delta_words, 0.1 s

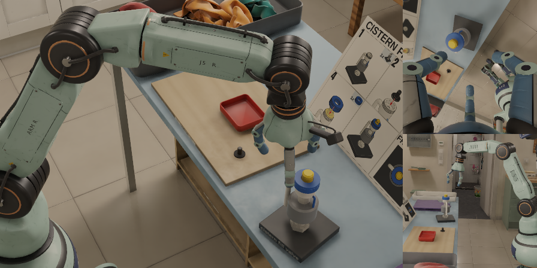R 159 850 801, 10 99 12, -88 15 -44, 88, tips 0 -52 147, 44 26 146, -45 26 146. Base. Camera 1131, -1 70 72, 100 1 0

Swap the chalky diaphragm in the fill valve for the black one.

R right 34 down 21 away 31 tipnear 4 cw 11 tipleft 5 open 1t500500500i501500500m499500500
